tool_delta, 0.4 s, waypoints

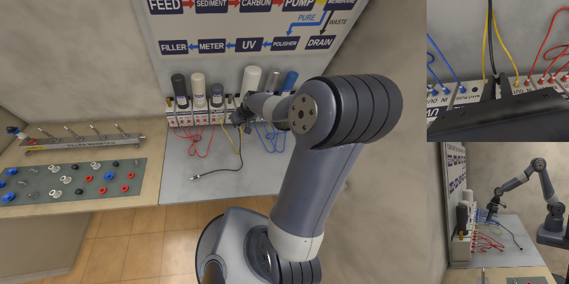R 123 547 500, -12 94 33, -94 -1 -33, 13. Base. Head 23 54. Camera 678, 0 81 58, 100 0 0

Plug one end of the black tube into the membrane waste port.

R476412546511499528487 B500500500 E499499
